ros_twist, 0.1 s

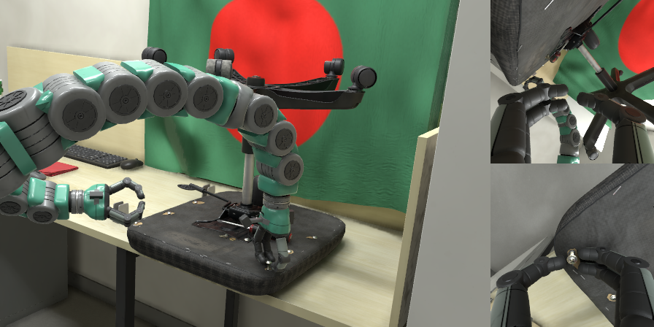R 656 -590 71, 0 0 -100, 67 74 0, 15, tips 0 -17 130, 12 16 131, -12 15 131. L 681 -235 152, 58 -82 1, 58 42 70, 11, tips 0 15 130, 12 -13 131, -12 -14 131. Camera -406 -931 591, 90 36 -25, 39 -92 7

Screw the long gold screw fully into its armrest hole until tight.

right_twist: {linear: {x: 0.002, y: 0.012, z: -0.003}, angular: {x: 0.00, y: 0.00, z: 2.25}}
right_gripper: {position: 0.010}
right_thumb: {thumb_x: 0.000, thumb_y: 0.030, thumb_z: 0.000}
right_index: {index_x: 0.000, index_y: -0.024, index_z: 0.001}
right_middle: {middle_x: 0.000, middle_y: -0.033, middle_z: 0.002}
left_twist: {linear: {x: 0.000, y: 0.000, z: 0.000}, angular: {x: 0.00, y: 0.00, z: 0.00}}
left_gripper: {position: 0.011}
left_thumb: {thumb_x: 0.000, thumb_y: 0.000, thumb_z: 0.000}
left_index: {index_x: 0.000, index_y: 0.000, index_z: 0.000}
left_middle: {middle_x: 0.000, middle_y: 0.000, middle_z: 0.000}
